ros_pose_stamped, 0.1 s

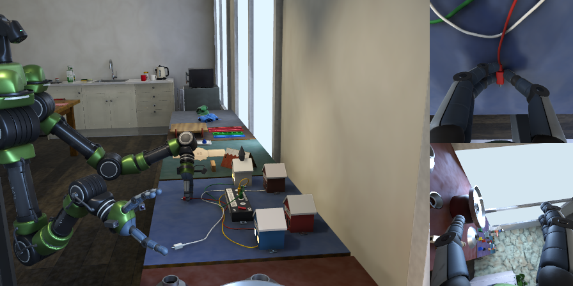R 455 -595 222, 70 -70 12, -8 8 99, 126, tips 0 -75 146, 12 74 147, -12 74 147. L 655 67 17, 0 0 -100, -29 -96 0, 6, tips 0 11 145, 12 -11 146, -12 -13 147. Camera 369 -1472 622, 25 94 -23, 96 -26 -2
right_pose: {position: {x: 0.4555, y: -0.5953, z: 0.2217}, orientation: {x: 0.614, y: 0.254, z: 0.287, w: 0.690}}
right_gripper: {position: 0.1261}
right_thumb: {thumb_x: 0.0000, thumb_y: -0.0749, thumb_z: 0.1456}
right_index: {index_x: 0.0115, index_y: 0.0737, index_z: 0.1467}
right_middle: {middle_x: -0.0115, middle_y: 0.0737, middle_z: 0.1467}
left_pose: {position: {x: 0.6550, y: 0.0669, z: 0.0167}, orientation: {x: -0.989, y: 0.147, z: 0.002, w: 0.001}}
left_gripper: {position: 0.0058}
left_thumb: {thumb_x: 0.0000, thumb_y: 0.0108, thumb_z: 0.1446}
left_index: {index_x: 0.0115, index_y: -0.0112, index_z: 0.1462}
left_middle: {middle_x: -0.0115, middle_y: -0.0131, middle_z: 0.1466}

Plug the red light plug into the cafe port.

right_pose: {position: {x: 0.4554, y: -0.5953, z: 0.2217}, orientation: {x: 0.614, y: 0.254, z: 0.287, w: 0.690}}
right_index: {index_x: 0.0115, index_y: 0.0736, index_z: 0.1468}
right_middle: {middle_x: -0.0115, middle_y: 0.0736, middle_z: 0.1468}
left_pose: {position: {x: 0.6548, y: 0.0673, z: 0.0151}, orientation: {x: -0.989, y: 0.147, z: 0.002, w: 0.001}}
left_gripper: {position: 0.0000}
left_thumb: {thumb_x: 0.0000, thumb_y: -0.0113, thumb_z: 0.1324}
left_index: {index_x: 0.0115, index_y: 0.0056, index_z: 0.1384}
left_middle: {middle_x: -0.0115, middle_y: 0.0060, middle_z: 0.1387}
